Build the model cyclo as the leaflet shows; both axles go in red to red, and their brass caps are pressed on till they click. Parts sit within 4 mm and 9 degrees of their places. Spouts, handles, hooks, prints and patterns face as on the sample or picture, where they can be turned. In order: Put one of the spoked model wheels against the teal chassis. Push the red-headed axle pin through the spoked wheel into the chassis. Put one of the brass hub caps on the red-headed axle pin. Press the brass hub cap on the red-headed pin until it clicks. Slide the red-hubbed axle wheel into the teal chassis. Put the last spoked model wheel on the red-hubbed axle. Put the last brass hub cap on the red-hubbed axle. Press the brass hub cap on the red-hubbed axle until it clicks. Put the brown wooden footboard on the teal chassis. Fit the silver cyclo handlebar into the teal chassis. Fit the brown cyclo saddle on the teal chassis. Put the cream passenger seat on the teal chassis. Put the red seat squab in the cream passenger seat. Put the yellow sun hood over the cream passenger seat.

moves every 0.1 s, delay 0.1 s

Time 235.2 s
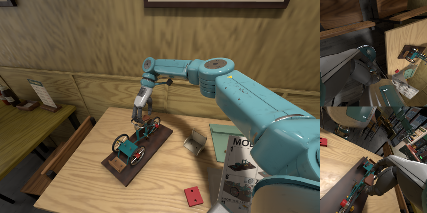C539 R485602361505600496442500418049t515515624i524578625m506579625e542542337 L378585243595500532500400500009t515470624i515436626m506457574e381547174 E464539

R500496499
R500498499501500501500
hold
Rt500506500i500495500m500495500
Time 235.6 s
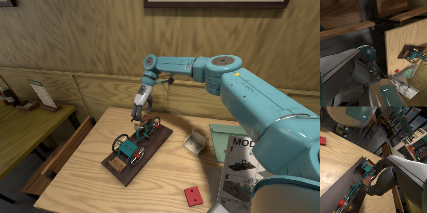C539 R485600361502600499442500418049t515515624i524578625m506579625e546541338 L378585243595500532500400500009t515470624i515436626m506457574e381547174 E464539

hold
Ri500495500
Rt500504500i500495500m501495500
Rt500503500i500495500m501495500
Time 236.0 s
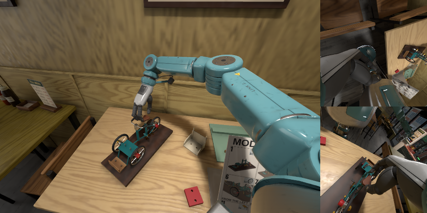C539 R485600361502600499442500418039t515520624i524574625m506574625e547540338 L378585243595500532500400500009t515470624i515436626m506457574e381547174 E464539

Rt500503500i500495500m500495500
Rt500503500i500495500m500495500
Rt500504500i500495500m500495500
Rt500504500i500495500m500495500
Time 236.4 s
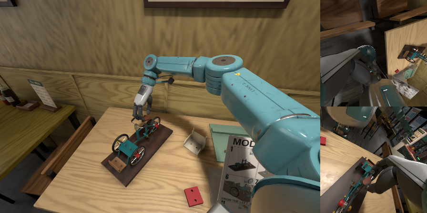C539 R485600361502600499442500418030t515523624i524568625m506569625e547540338 L378585243595500532500400500009t515470624i515436626m506457574e381547174 E464539

Rt500504500i500495500m500495500
Rt500504500i500495500m500495500
Rt500504500i500495500m500495500
Rt500504500i500495500m500495500
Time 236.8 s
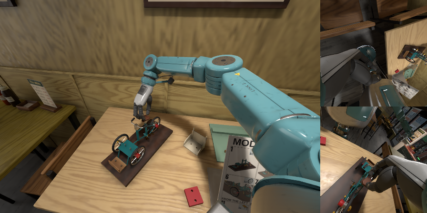C539 R485600361502600499442500418020t515527624i524562625m507562625e547540338 L378585243595500532500400500009t515470624i515436626m506457574e381547174 E464539

Rt500504500i500495500m500495500
Rt500504500i500495500m500495500
Rt500504500i500495500m500495500
Rt500505500i499495500m500495500
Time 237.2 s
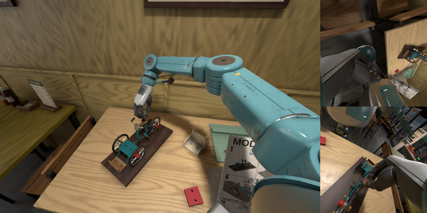C539 R485600361502600499442500418009t515532624i524556626m507556625e547540338 L378585243595500532500400500009t515470624i515436626m506457574e381547174 E464539

Rt500505500i499496500m500495500
Rt500505500m500497500
Rt500505500
Rt499505500
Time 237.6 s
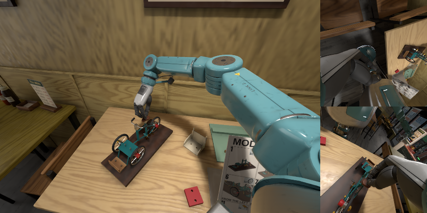C539 R485600361502600499442500418000t516538624i524551626m507551626e547540338 L378585243595500532500400500009t515470624i515436626m506457574e381547174 E464539

Rt500501500i500499500
Rt500505498i500497499m500497499
Rt501508497i499495498m499496498
Rt501510496i499495497m499495497
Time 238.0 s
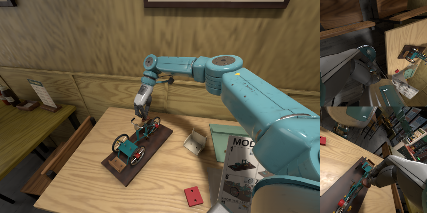C539 R485600361502600499442500418000t515540625i524551626m507550626e547540338 L378585243595500532500400500009t515470624i515436626m506457574e381547174 E464539

Rt500503499i499499499m500499499
R500501500
R500503500
R499504500
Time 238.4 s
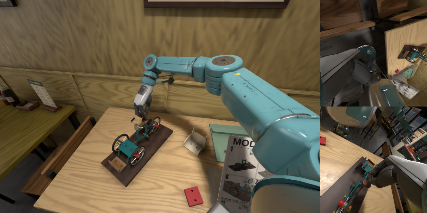C539 R485600361502600499442500418000t515541624i523550625m507550625e547541338 L378585243595500532500400500009t515470624i515436626m506457574e381547174 E464539

R499503500
R500503500
R501505500t500504499i500497499m499498499
R501507500t501508497i499495498m499496498
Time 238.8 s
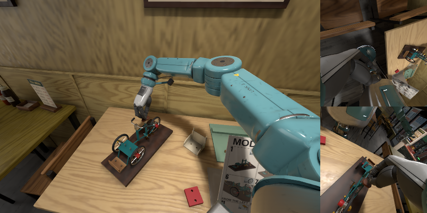C539 R484601361502600499442500418000t515541624i523551625m507550625e546541338 L378585243595500532500400500009t515470624i515436626m506457574e381547174 E464539

R500508500t501510497
R500507500m500496498
R501507500
R501509500
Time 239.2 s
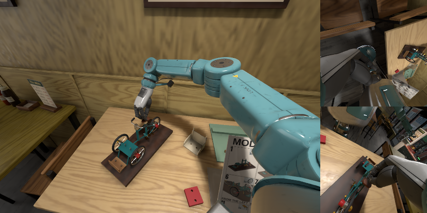C538 R484603361501600499442500418000t515542624i524550625m506549625e546542338 L378585243595500532500400500009t515470624i515436626m506457574e381547175 E464539

R501510500500500499500
hold
hold
R501507500
R500503500499500500500
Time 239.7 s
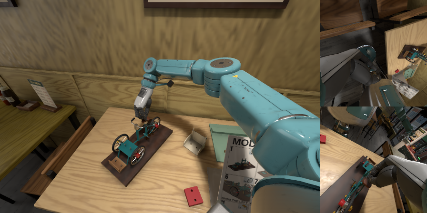C538 R484603361502600500442501418000t515543624i524550625m507549624e546542338 L378585243595500532500400500009t515470624i515436626m506457574e381547175 E464539

R499495500
R499485500
R500478500t501506498i499497499m499498499e502488500
R501480500t500499499i500504500m500505500e501487500
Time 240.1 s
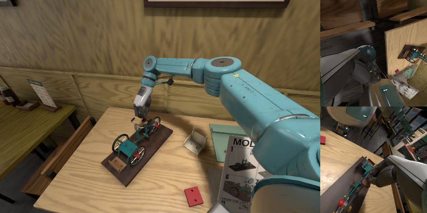C539 R484600361502600499442500418000t515543624i524550625m507549625e546541338 L378585243595500532500400500009t515470624i515436626m506457574e381547174 E464539

R500487500t500490500i501511501m500512500
Rt500487500i501512500m500513500
R500499500t500488501i500510500m500511501
R500500500m500505501
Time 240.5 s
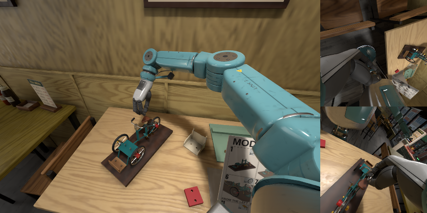C539 R484594361502600499442500418008t515536624i524559625m506559624e547538338 L378585243595500532500400500009t515470624i515436626m506457574e381547174 E464539

hold
B498498495
B494492481
B489484464
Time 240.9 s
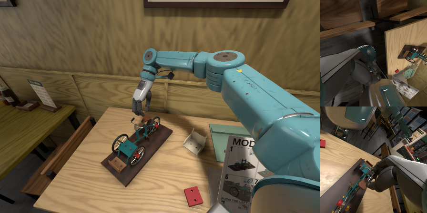C539 R484594361502600499442500418020t515529624i524564625m506564625e547538338 L378585243595500532500400500009t515470624i515436626m506457574e381547175 E464539

B484478449
B482476442
B482477444
B485481454
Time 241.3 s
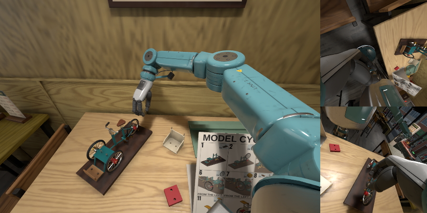C539 R484594361502600499442500418020t515529624i524564625m506564625e546538338 L378585243595500531500400500009t515470624i515436626m506457574e381547174 E464539

B491487470
B497495488
hold
hold
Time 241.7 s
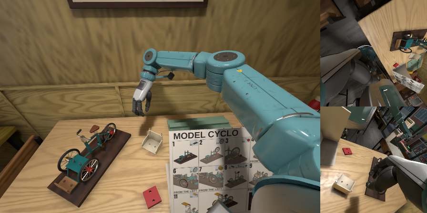C539 R484594361501600499442500418020t515529624i524564625m506564625e546538338 L378585243595500531500400500009t515470624i515436626m506457574e380547174 E464539

hold
hold
hold
hold
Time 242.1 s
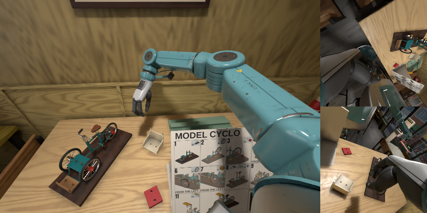C539 R484594361502600499442500418020t515529624i524564625m506564625e546538338 L378585243595500532500400500009t515470624i515436626m506457574e381547174 E464539

hold
Ri500501500m500501500
R500500499500503500500t500494500i500507500m500506500
R499499498500507500500t500489500i500512500m500512500
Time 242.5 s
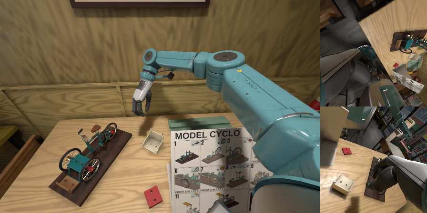C539 R484594361502600499442500418020t515529624i524564625m506564625e546538338 L378585243595500532500400500009t515470624i515436626m506457574e381547174 E464539

R499498498500511499500t500484500i500516500m500516500
R499498497501515499500t500482500i500517500m500518500
R499497496501517499500t500481500i500518500m500518500
R499497496501518499500t500481500i500516500m500518500
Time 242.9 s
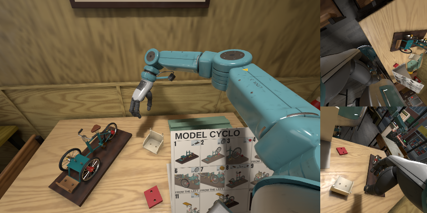C539 R484594360503600499431501428051t515514624i524580625m506580626e552537338 L378585243595500532500400500009t515470624i515436626m506457574e381547174 E464539

R499497496501519499500t500484500i500517500m500518500
R500497497501519499500t500487499e520491497
R500497496501518499500t500493499
R499497496501518499500i500502499
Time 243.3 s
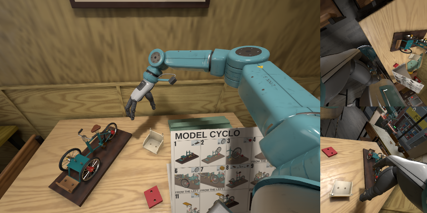C539 R484592358504600500414504450095t515493624i524602625m506602626e561534337 L378585243595500532500400500009t515470624i515436626m506457574e381547174 E464539

R499497496501519499500i500501500
R500497497501519499500e513489496
R501498496501518500500
R501498496501518500500
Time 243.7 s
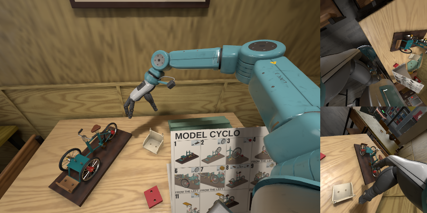C539 R484591357506600500403506475096t515490624i524603625m506604626e567530336 L378585243595500532500400500009t515470624i515436626m506457574e381547174 E464539

R501499496501519499500
R501499497501519499500
R502500496501519500500
R503501496501518500500
